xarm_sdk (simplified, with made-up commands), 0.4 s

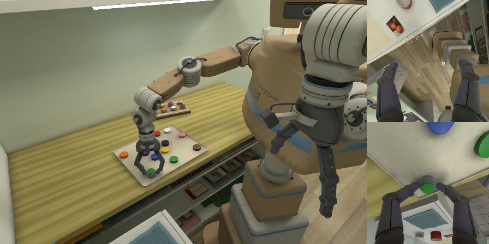R 498 -82 28, 1 17 -99, -100 9 0, 35, tips 0 -26 146, 0 25 147. L 224 343 369, 0 0 -100, 0 -100 0, 126, tips 0 75 146, 0 -74 147. Base. Camera 465 595 661, -13 -84 -52, -98 17 -3
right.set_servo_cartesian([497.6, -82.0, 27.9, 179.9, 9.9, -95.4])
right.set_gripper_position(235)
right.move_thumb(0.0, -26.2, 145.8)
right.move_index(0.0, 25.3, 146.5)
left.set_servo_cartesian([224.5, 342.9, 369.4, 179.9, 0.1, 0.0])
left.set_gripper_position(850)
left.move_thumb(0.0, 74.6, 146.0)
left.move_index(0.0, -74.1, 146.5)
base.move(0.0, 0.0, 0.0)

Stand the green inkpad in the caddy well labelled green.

right.set_servo_cartesian([496.2, -85.6, 52.0, 180.0, 10.2, -95.8])
right.set_gripper_position(113)
right.move_thumb(0.0, -8.4, 139.2)
right.move_index(0.0, -0.2, 136.4)
left.set_servo_cartesian([224.6, 343.1, 369.3, 180.0, 0.0, 0.0])
